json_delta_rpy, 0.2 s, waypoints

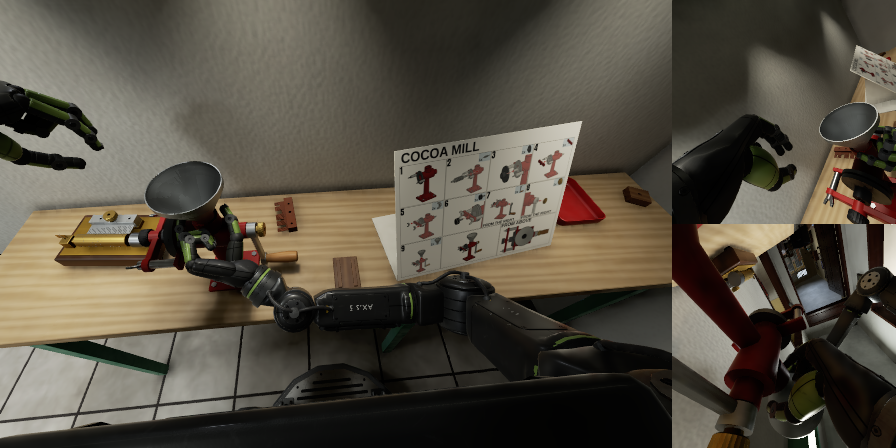R 391 200 223, 86 24 46, -26 97 -1, 37, tips 15 11 124, 15 82 125, 6 44 74, -10 40 66, -22 39 59. L 432 332 341, 32 -33 -89, -64 62 -46, 20, tips 15 -29 124, 24 -64 126, 6 -64 125, -10 -40 66, -21 -39 60. Base. Head -5 54. Camera 94 -3 586, 58 -5 -81, -9 -100 0

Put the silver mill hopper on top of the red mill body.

{"right": {"grip": 0.39, "thumb": {"thumb_x": 0.7, "thumb_y": -0.7, "thumb_z": 0.4}, "index": {"index_x": 0.0, "index_y": -0.2, "index_z": 0.0}, "middle": {"middle_x": 0.0, "middle_y": -0.7, "middle_z": -0.7}, "ring": {"ring_x": 0.0, "ring_y": 0.9, "ring_z": 0.8}, "little": {"little_x": 0.7, "little_y": -0.2, "little_z": -0.8}}, "left": {"position": {"x": 0.1, "y": 0.0, "z": -0.1}, "rotation": {"roll": 0.1, "pitch": 0.0, "yaw": 0.0}, "thumb": {"thumb_x": -0.2, "thumb_y": 0.4, "thumb_z": 0.0}, "middle": {"middle_x": 0.0, "middle_y": 0.2, "middle_z": -0.1}, "ring": {"ring_x": -0.1, "ring_y": -0.1, "ring_z": -0.4}, "little": {"little_x": -0.5, "little_y": -0.2, "little_z": -0.2}}, "base": {"forward": -0.1, "left": 0.2, "turn_left": 0.0}, "head": {"pan": -0.1, "tilt": 0.0}}
